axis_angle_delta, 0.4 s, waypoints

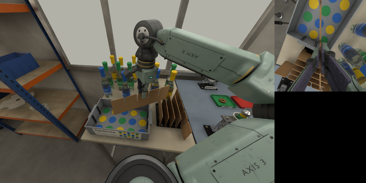R 553 14 206, -1 2 -100, 88 48 0, 2. Base. Head 6 42. Camera 239 9 506, 74 8 -67, 11 -99 0

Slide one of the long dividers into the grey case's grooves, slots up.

position: -0.3 11.5 -2.2; rotation: 0.04 0.02 -1.00 28.5; gripper: 0.0
base: 0.0 0.0 0.0
head: -0.1 -0.1
